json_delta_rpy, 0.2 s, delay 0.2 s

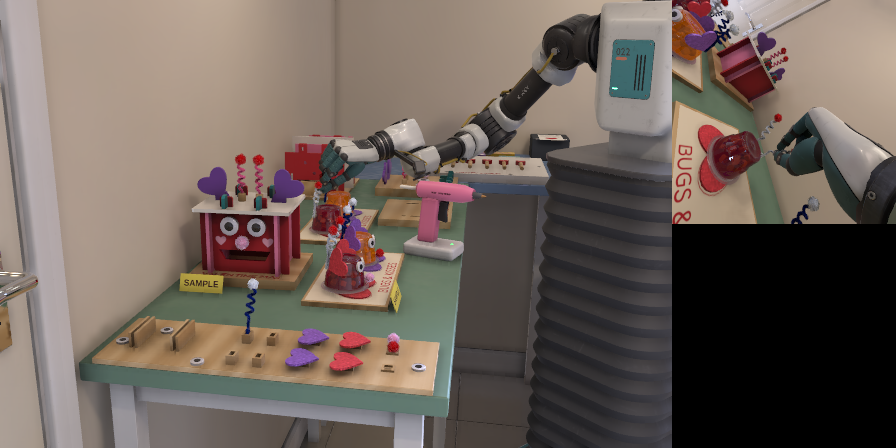R 489 -436 102, 59 -35 -72, 81 25 54, 0, tips 14 37 124, 16 54 126, 6 44 66, -10 42 58, -22 41 52. Base. Camera 1346 811 434, -56 -78 -27, -81 58 0

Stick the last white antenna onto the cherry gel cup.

{"arm": {"position": {"x": 4.1, "y": -10.1, "z": -0.9}, "rotation": {"roll": 2.3, "pitch": 0.5, "yaw": -1.0}}}
